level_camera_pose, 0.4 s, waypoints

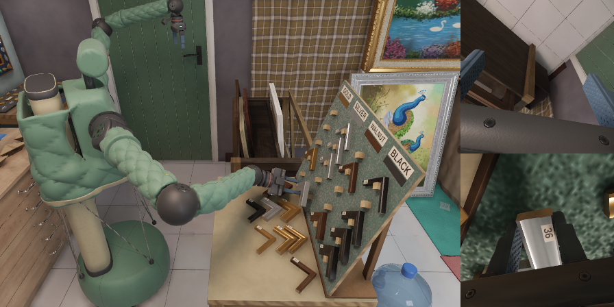R 281 851 1067, 95 30 -2, 22 -68 70, 35. L -303 448 1904, 0 100 0, -47 0 88, 110. Base. Camera 1689, 0 54 84, 100 1 0
R570713517595530498522432570035 L424612726500600500453500588110 B500500500

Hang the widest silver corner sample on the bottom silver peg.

R574714517595530499522433571000
